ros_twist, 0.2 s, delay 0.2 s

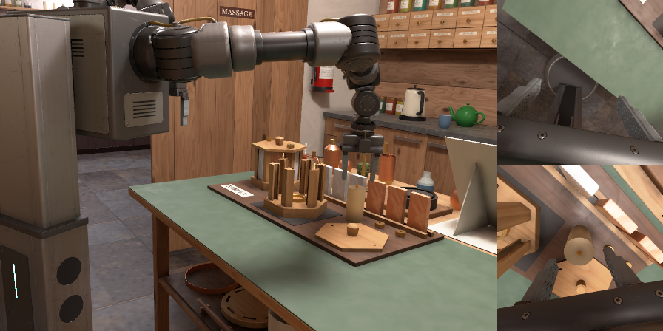R 532 -521 945, 0 0 -100, 48 -88 0, 68. L 317 -3 1076, 0 0 -100, 0 -100 0, 110. Base. Camera -670 -883 1252, 83 50 -23, 52 -85 3

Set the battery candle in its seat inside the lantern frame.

right_twist: {linear: {x: -0.002, y: 0.004, z: -0.075}, angular: {x: 0.00, y: 0.00, z: 0.00}}
right_gripper: {position: 0.068}
left_twist: {linear: {x: 0.000, y: 0.000, z: 0.000}, angular: {x: 0.00, y: 0.00, z: 0.00}}
left_gripper: {position: 0.110}
cmd_vel: {linear: {x: 0.000, y: 0.000}, angular: {z: 0.00}}
